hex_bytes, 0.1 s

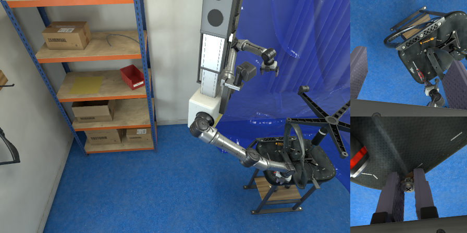R 760 1488 777, 0 100 0, 87 0 -49, 16. L 702 945 1372, 33 94 6, 78 -24 -58, 94. Base. Camera 1585, -1 72 70, 100 1 0

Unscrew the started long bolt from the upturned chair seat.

80180580A80080955CDED800800800800800800000800800800
